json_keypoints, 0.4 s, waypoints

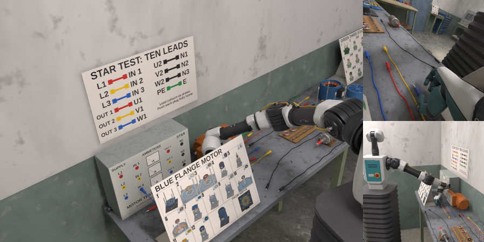R 123 -590 19, -19 -22 -96, -77 64 0, 14, tips 17 27 106, 18 67 108, 6 43 74, -10 40 66, -21 39 59. Base. Camera 668 408 1004, -25 -82 -52, -94 34 -9
{"arm": {"points": [145.6, -563.7, 133.8, 135.8, -601.0, 18.9, 110.1, -579.5, 19.0], "thumb": [17.2, 26.8, 106.4], "index": [17.5, 67.3, 107.7], "middle": [6.0, 43.4, 74.0], "ring": [-9.7, 40.2, 66.0], "little": [-21.0, 38.6, 59.3]}, "base": [0.0, 0.0, 0.000]}

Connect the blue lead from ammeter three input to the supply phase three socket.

{"arm": {"points": [139.8, -571.0, 112.5, 129.5, -609.1, -2.1, 103.8, -587.2, -2.1], "thumb": [17.3, 26.2, 106.4], "index": [17.5, 67.4, 107.6], "middle": [5.7, 43.7, 73.7], "ring": [-9.8, 40.1, 66.1], "little": [-20.7, 38.6, 59.3]}, "base": [0.1, 0.1, -0.001]}
